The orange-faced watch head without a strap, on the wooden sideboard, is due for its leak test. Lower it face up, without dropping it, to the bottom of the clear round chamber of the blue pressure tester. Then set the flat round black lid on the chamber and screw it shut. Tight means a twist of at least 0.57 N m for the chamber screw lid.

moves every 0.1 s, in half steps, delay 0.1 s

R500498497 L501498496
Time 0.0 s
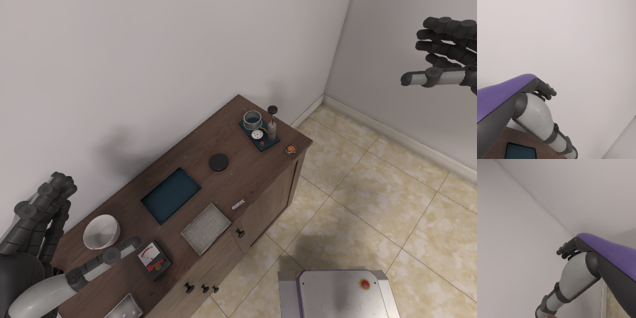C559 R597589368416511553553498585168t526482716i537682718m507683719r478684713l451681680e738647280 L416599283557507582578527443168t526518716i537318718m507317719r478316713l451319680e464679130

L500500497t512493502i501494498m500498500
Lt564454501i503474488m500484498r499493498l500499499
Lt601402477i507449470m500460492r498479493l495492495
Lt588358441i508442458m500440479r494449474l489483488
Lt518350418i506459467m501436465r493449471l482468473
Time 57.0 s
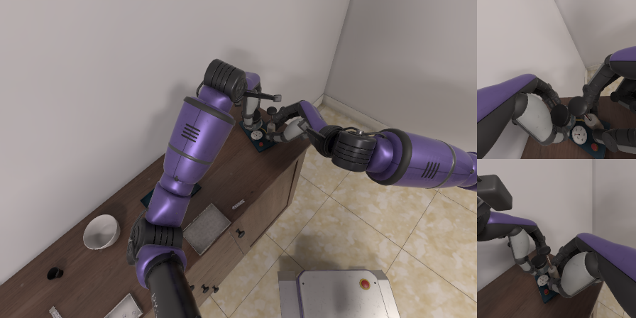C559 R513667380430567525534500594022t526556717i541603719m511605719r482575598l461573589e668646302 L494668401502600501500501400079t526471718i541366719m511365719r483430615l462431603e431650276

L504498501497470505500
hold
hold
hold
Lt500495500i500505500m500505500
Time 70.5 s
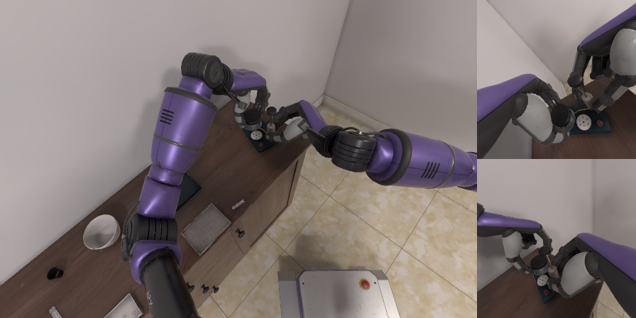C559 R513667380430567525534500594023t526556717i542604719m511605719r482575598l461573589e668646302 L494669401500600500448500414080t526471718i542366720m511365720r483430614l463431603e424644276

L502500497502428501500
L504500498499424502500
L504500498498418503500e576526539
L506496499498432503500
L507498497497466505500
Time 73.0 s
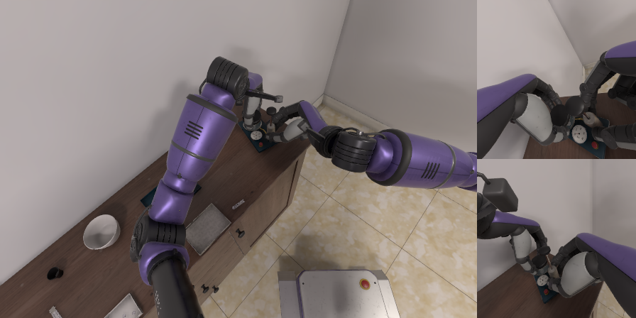C559 R513667379430567525534500594023t527556717i542604719m511605719r482575598l461573589e668646302 L495669401498600499465498406068t527469718i542375719m511375719r483429603l463429593e427646276

L496496499501572496500r499499496l500499496e490466517
L496496499501572496500
L496496499501572496500r500498497l500499497
L498496499501568496500
L498496499501544498500r499497499
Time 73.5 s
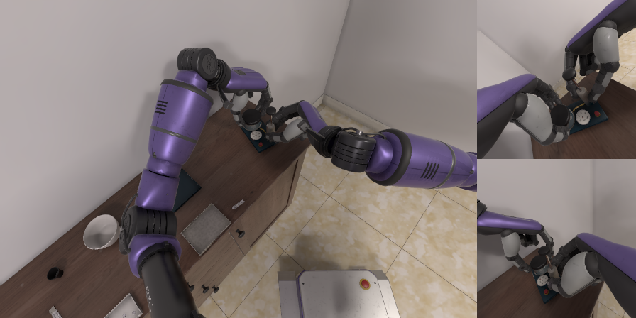C559 R513667380430567525534500594023t527556717i542604719m511605719r482575598l461573589e668646302 L494669401500600500413500451068t527469718i542375719m511375719r483427598l462427589e427637283

L500496500500516500500
L498496499
hold
L498496499501500498500
L498496499501512498500
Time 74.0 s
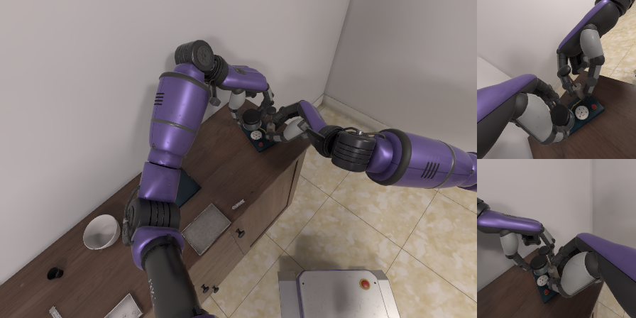C559 R513667380430567525534500594023t527556717i542604719m511605719r482575598l461573589e668646302 L495669401500600500409500458068t527469718i542375719m511375719r482425598l461427589e428635285

L498496499500526500500
L498496499500522500500
hold
hold
Lt501467493i498518496m500516495r500499499
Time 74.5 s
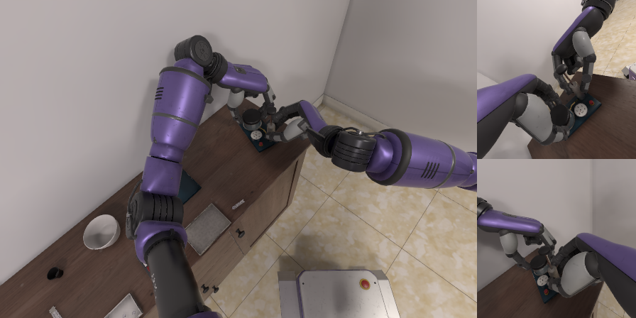C559 R513667380430567525534500594023t527556717i542604719m511606719r482575598l461573589e668646302 L495669401500600500405500470068t527469718i542375719m511374719r482425598l461427589e430633288

Lt500486498i499507499m500507498
Lt500501500i500499500m500499500r500501500l500500501
Lt500502500i500498500m500498500r500501500l500500501
L498496499t500503500i500497500m500497500l500500501
L498496499t500503500i500497500m500497500r500499500l501500500
Lt499503500i499493500m500493500r500502506l502503504
Lt499500500m500495500l501501506
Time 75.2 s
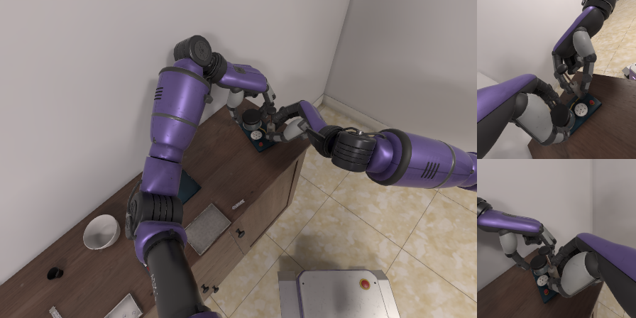C559 R513667380430567525534500594023t527556717i542604719m511606719r482575598l461573589e668646302 L494669401500600500405500470077t527473718i542370720m511370719r483426599l461427589e430633288

Lt499498500i499497500r500505507l501501507
Lr500502509l501501504
Ll502504506
L501498498500476500500t500499500r500499506l501503505
L501498498500444500500r500500504l501502505
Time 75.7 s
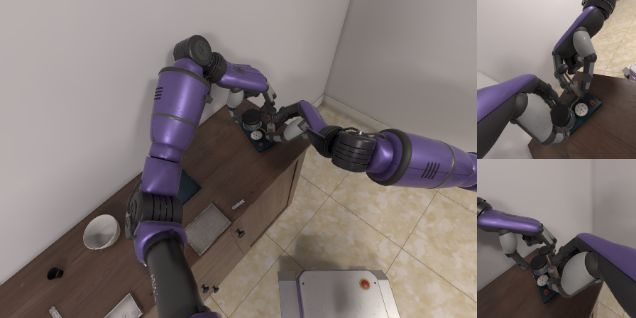C559 R513667380430567525534500594023t527556717i542604719m511605719r482575598l461573589e668646302 L494669401500600500405500468080t526471718i541366720m511366719r483430611l463432599e429634286

L499498494502426501500r500500503l501500503e499558463
L499496494503424500500r500500502l501499503e530580468
L502500497501424498500e541572477
L501502498500426500500
L501498498500444503500
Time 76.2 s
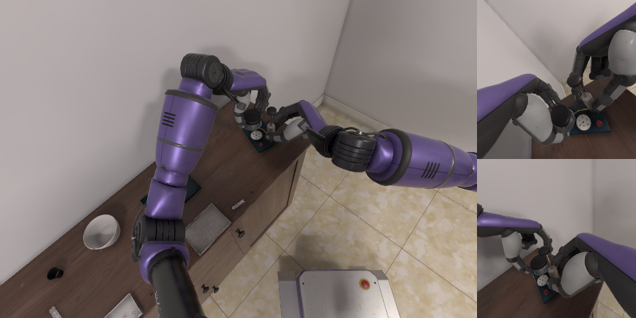C559 R513667380430567525534500594023t527556717i542604719m511605719r482575598l461573589e668646302 L494669401501600500448501415080t526471718i541366720m511365719r483430615l463432604e430650275

L501496498500474503500
L501498498
hold
Lt500498500
Lt500499500i500505500m500505500
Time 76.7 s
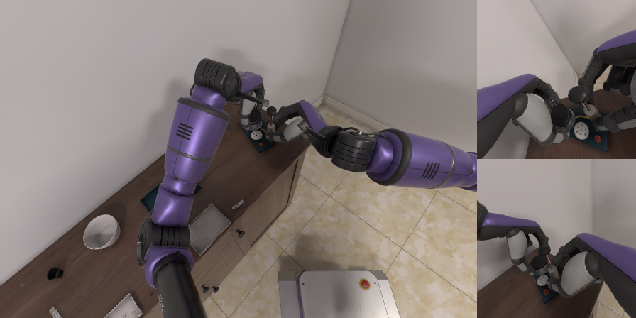C559 R513667380430567525534500594023t527556717i542604719m511605719r482575598l461573589e668646302 L494669401501600500464500407080t526472718i541366720m511365719r483430615l463431604e431651275

hold
Li500505500m500505500
Li500505500m500505500
Li500505500m500505500
Rt500513497 Li500501500m500505500
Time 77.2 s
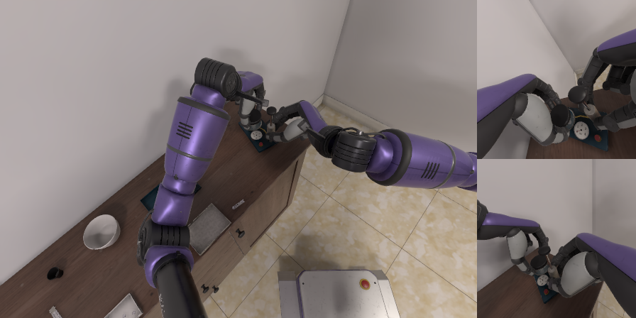C559 R513667380430567525534500594023t527556717i542604719m511605719r482575598l461573589e668646302 L494669401500600500464500407073t526471718i541372720m511372720r483430615l463431604e431651275

Lt500492499i500503499m500503499l500500499
Lt501477497i499509498m500508497r500499496l500499496
Lt502464493i499516497m500514495r500500495l501499495
Lt503462492i498518496m499516494r500500495
L501496498500518500500t503461491i498520496m499518494r500500495l501499496
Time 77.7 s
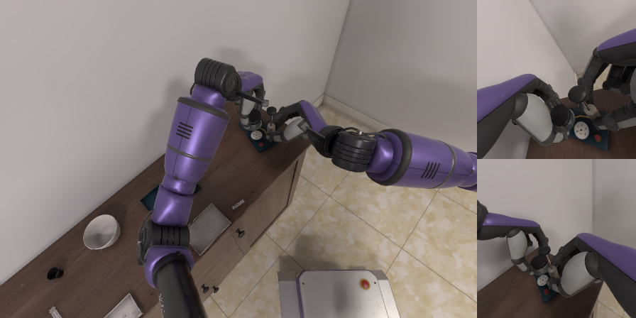C559 R513667380430567525534500594022t526556717i542604719m511606719r482575598l461573589e668646302 L494669401500600500464500407069t526469717i542373719m511374719r483430611l463430600e431651275

L501496498499548502500t503462492r500499495l501499496
L500498497500570500500m500518495r500499495l501499496
L498496499501576498500r499499495l500499496
L498496499500564497500r499499495l500499496
L498496499500534497500
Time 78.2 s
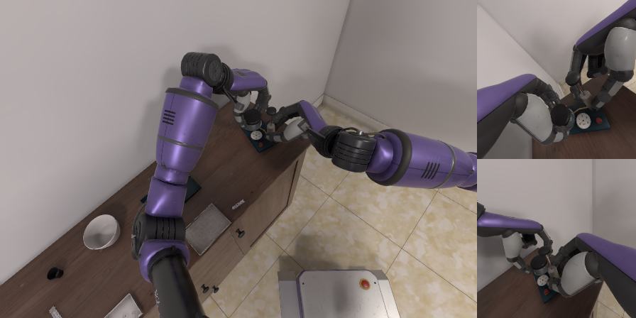C559 R513667379430567525534500594023t526556717i542604719m511605719r482575598l461573589e668646302 L494669401499600500422500437068t527468718i542374719m511374719r483429604l463429594e430643281

Lt501461492r500499496l500499496
hold
Lr500498497l500499497
L501496498502506501500
L501496498500520500500r499497499
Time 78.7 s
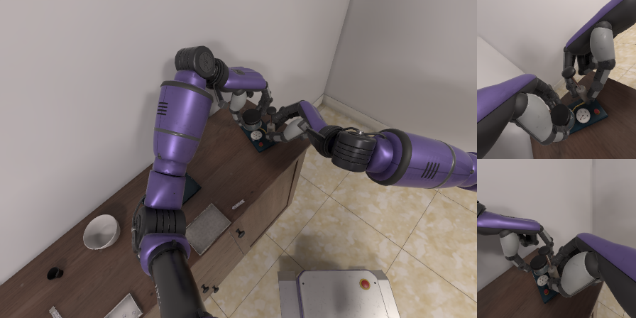C559 R513667380430567525534500594022t526556717i542604719m511606719r482575598l461573589e668646302 L494669401500600500417500444068t527468718i542373719m511374719r483428599l462427589e430642282

L501496498500526500500
L500496497500516500500
L500496497
L500496497500500500500
hold
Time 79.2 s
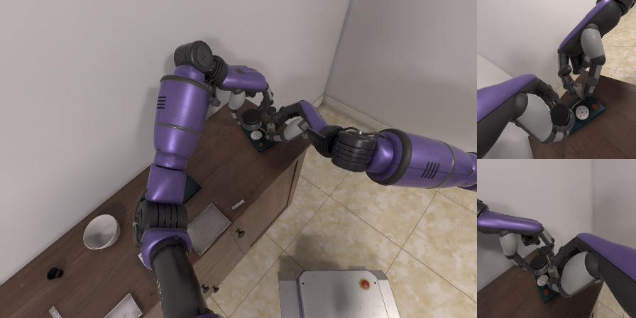C559 R513667380430567525534500594022t526556717i542604719m511606719r482575598l461573589e668646302 L494669401500600500410500456068t527468718i542373719m511374719r482426598l461427589e432640285

L500496497500506500500
L500496497500520500500
L501496498500526500500
L501496498500516500500
hold
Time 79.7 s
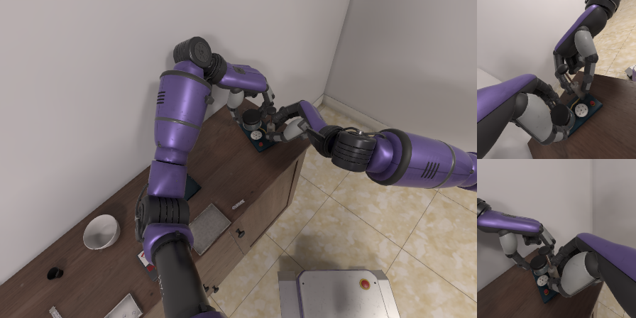C559 R513667380430567525534500594022t526556717i542604719m511606719r482575598l461573589e668646302 L494669401500600500405500469068t527468718i542373719m511374719r482426598l461427589e434637288

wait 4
L498494499
hold
hold
Lt500468493i498517496m500516495r500499499
Lt500486498i499507499m500507498
Lt500501500i500499500m500499500r500501500l500500501
Lt500502500i500498500m500498500r500501500l500500501
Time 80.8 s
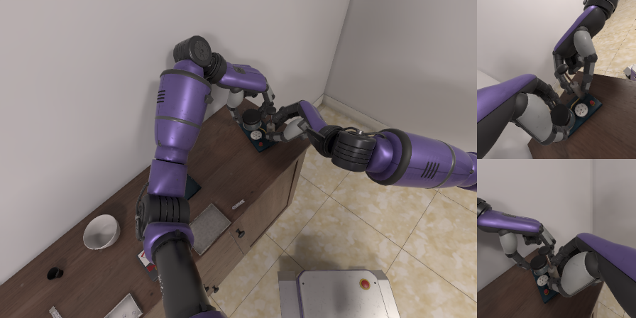C559 R513667380430567525534500594022t526556717i542604719m511606719r482575598l461573589e668646302 L494669402500600500405500469070t527469718i542372720m511373719r483425598l461427589e434637288

L500496497t500503500i500497500m500497500l500500501
Lt500503500i500497500m500497500l501500500
Lt500503500i500494500m500493500r500502506l502503504
Lt499500500i500496500m500495500l501501506
Lr500505508l501502506
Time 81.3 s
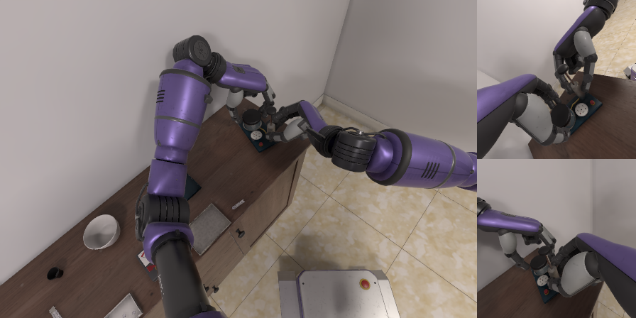C559 R513667380430567525534500594022t526556717i542604719m511606719r482575598l461573589e668646302 L494668402500600500405500469081t527473718i542366720m511366720r483428603l462429593e434637288

Lt499498500r500502510l501502509
hold
L500498497500474500500r500499506l501502507
L500498497500442500500r500500503l501500503
L501498496502424501500r500500503l501500502e490546459
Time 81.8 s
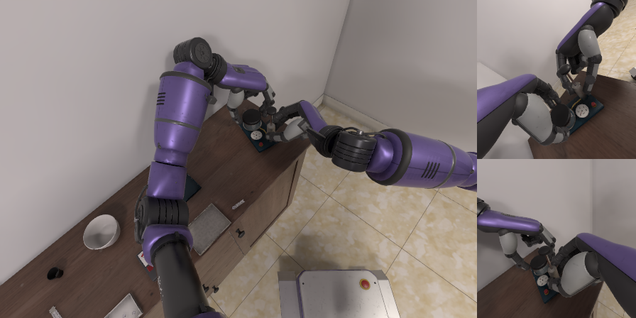C559 R513667380430567525534500594022t526556717i542604719m511606719r482575598l461573589e668646302 L494669401500600499413499450080t526471718i542365720m511365720r483430614l463432603e431640284

L502496497503422500500
L502498497503422500500
L501498496500424500500
L504498498500450500500
hold
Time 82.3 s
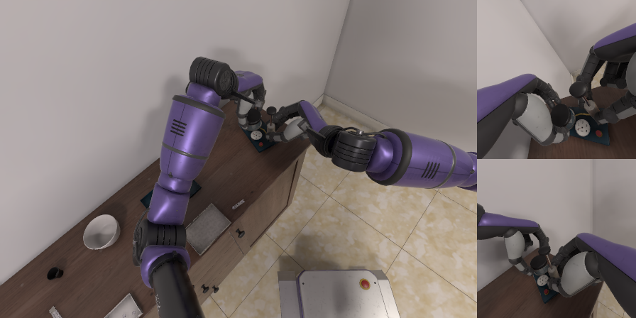C559 R513667380430567525534500594022t526556717i542604719m511606719r482575598l461573589e668646302 L494668401501600500464501407080t526471718i542365720m511365720r483430616l463431604e430650275

Rt502513496m499492496 L501500498500500503500
hold
Lt501499500
hold
Lt500499500
hold
L502498497
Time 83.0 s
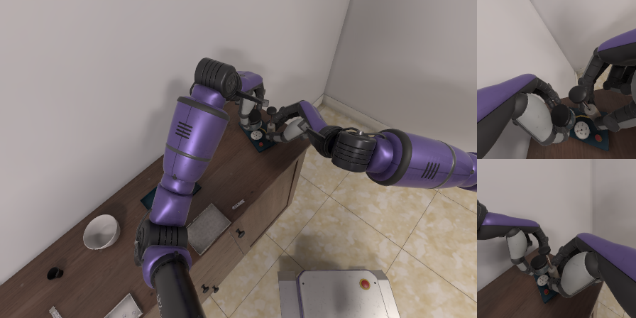C559 R513667380430567525534500594022t526556717i542604719m511606719r482575598l461573589e668646302 L494668401500600500464500407080t526471718i542365720m511365720r483430616l463431604e430650275

hold
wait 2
Lt500495500i500505500m500506500
hold
Lt500499500i500505500m500506500
Lt500501500i500506500m500506500
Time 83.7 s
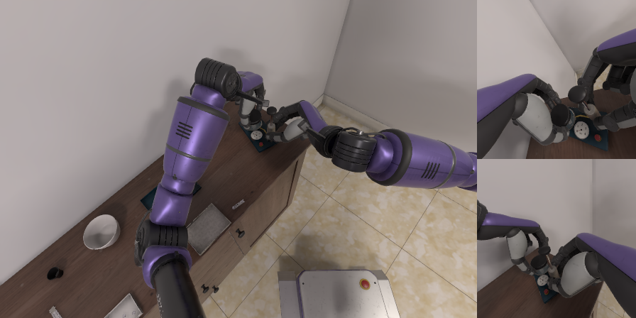C559 R513667380430567525534500594022t526556717i542604719m511605719r482575598l461573589e668646302 L494669401500600500464500407073t526469718i542370720m511371720r483430616l463431604e430650275

Lt500496499i500502499m500502499
Lt501481497i499508498m500508497r499499496l500500497
Lt503466493i498513497m499513495r500500495l501500495
Lt503461492i498517497m499517495r500500495l501499495
L501496498500512500500i498517497r500500495l501499496
L501496498500542500500t503462492i498518497m500517495r500499495l501499496
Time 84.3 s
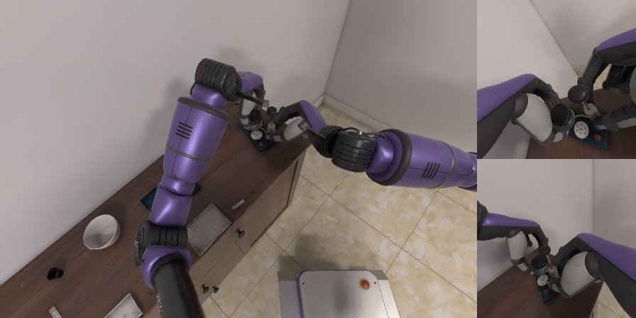C559 R513667380430567525534500594022t526556717i542604719m511605719r482575598l461573589e668646302 L494669401500600500461500408068t526466717i541372719m510373719r483430610l463431599e430650275

L500496500500568500500m500518495r500499495l501499496
L498496499498576499500i498519497r500499495l501499496
L498496499500568497500r499499495l500499496
L500496497501540498500
L500496497r499499496l500499496
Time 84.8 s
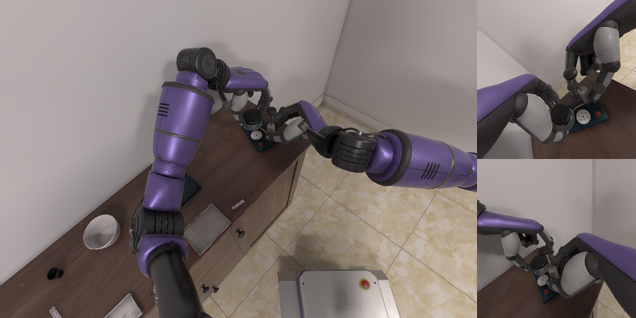C559 R513667380430567525534500594022t527556717i542604719m511605718r482575598l461573589e668646302 L494669401500600500417500444068t527466718i541372719m511373719r483429602l462429592e429641282

hold
L501496498500498500500r500498497l500498497
hold
Lr499497499
hold
Lr499497499
